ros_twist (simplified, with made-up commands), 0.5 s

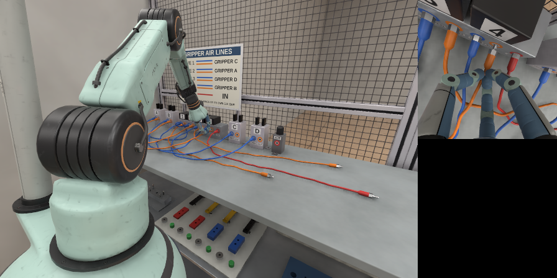R 604 289 57, 41 -8 -91, -12 -99 4, 0, tips 0 -14 147, 6 1 149, -3 1 148. Base. Camera -149 -323 366, 74 58 -34, 61 -79 -2

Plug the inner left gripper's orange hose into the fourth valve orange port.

twist: {linear: {x: 0.037, y: 0.000, z: 0.000}, angular: {x: 0.00, y: 0.00, z: 0.00}}
gripper: {position: 0.043}
thumb: {thumb_x: 0.000, thumb_y: 0.006, thumb_z: -0.006}
index: {index_x: -0.006, index_y: -0.004, index_z: -0.010}
middle: {middle_x: 0.005, middle_y: -0.004, middle_z: -0.010}
cmd_vel: {linear: {x: 0.000, y: 0.000}, angular: {z: 0.000}}
